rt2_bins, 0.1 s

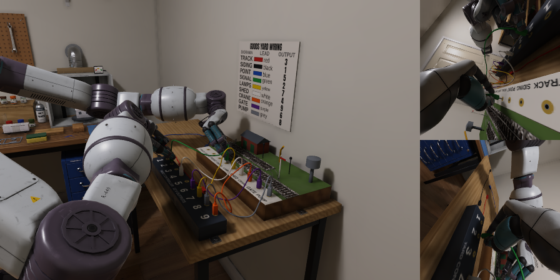R 678 37 81, 69 -4 -72, 16 98 10, 0, tips 22 43 152, 24 69 155, 9 56 79. L 848 -54 93, 16 -71 -68, 76 53 -38, 0, tips 19 -45 153, 29 -69 155, 9 -56 78. Base. Camera 417 -832 445, 41 85 -33, 90 -43 1

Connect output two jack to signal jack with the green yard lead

0 128 128 128 128 128 128 255 128 128 128 128 128 128 128 128 128 128 128 128 128 128 128 255 128 128 128 128 128 128 128 128 128 128 128 128
